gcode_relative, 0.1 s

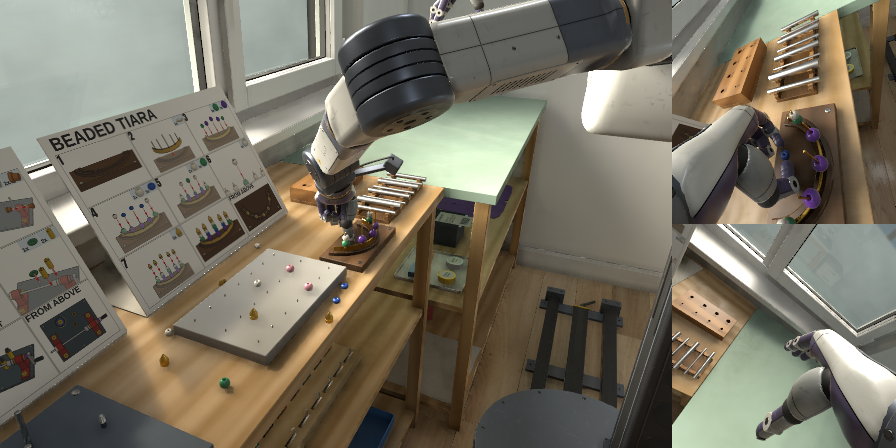R 431 -281 356, 0 0 -100, 100 0 0, 96, tips 15 -12 123, 21 106 124, 4 106 125, -13 107 122, -28 104 102. L 495 162 13, -9 -5 -99, -47 88 0, 10, tips 18 -29 106, 17 -65 108, 6 -44 74, -10 -40 66, -22 -39 60. Base. Camera 113 969 475, 41 -80 -44, -89 -45 -1

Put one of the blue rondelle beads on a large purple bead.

T2 G91 G1 X0.0 Y0.0 Z0.0 A0.0 B0.0 C0.0 S10.3
